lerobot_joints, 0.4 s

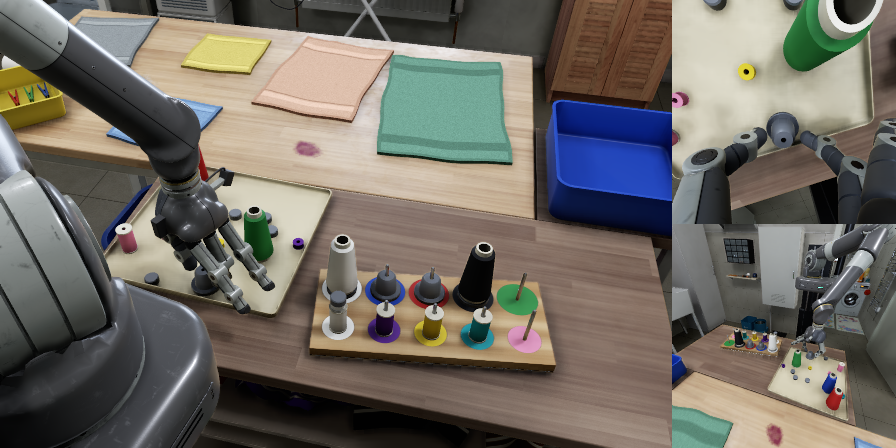R joints -62 65 -41 117 69 42 56, 458 169 868, -1 -4 -100, -24 -97 5, 44, tips 0 -35 176, 30 122 159, 0 33 178, -30 125 157. Torso joints 936. Base. Camera -98 -311 1620, 68 28 -68, 39 -92 0
{"j1.pos": -61.7, "j2.pos": 65.2, "j3.pos": -41.1, "j4.pos": 117.1, "j5.pos": 69.3, "j6.pos": 41.7, "j7.pos": 55.5, "grip.pos": 29, "thumb_x.pos": 0.0, "thumb_y.pos": -35.0, "thumb_z.pos": 176.0, "index_x.pos": 30.3, "index_y.pos": 121.9, "index_z.pos": 159.5, "middle_x.pos": 0.0, "middle_y.pos": 32.5, "middle_z.pos": 178.2, "ring_x.pos": -30.3, "ring_y.pos": 124.6, "ring_z.pos": 156.7, "t1.pos": 935.6, "forward.pos": 0.0, "left.pos": 0.0, "turn_left.pos": 0.0}

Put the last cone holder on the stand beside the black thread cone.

{"j1.pos": -61.3, "j2.pos": 66.0, "j3.pos": -40.3, "j4.pos": 116.6, "j5.pos": 70.6, "j6.pos": 41.1, "j7.pos": 54.9, "grip.pos": 18, "thumb_x.pos": 0.0, "thumb_y.pos": -26.7, "thumb_z.pos": 175.9, "index_x.pos": 30.3, "index_y.pos": 124.8, "index_z.pos": 156.7, "middle_x.pos": 0.0, "middle_y.pos": 23.7, "middle_z.pos": 178.2, "ring_x.pos": -30.3, "ring_y.pos": 124.7, "ring_z.pos": 156.6, "t1.pos": 935.7, "forward.pos": 0.2, "left.pos": 0.0, "turn_left.pos": 0.0}
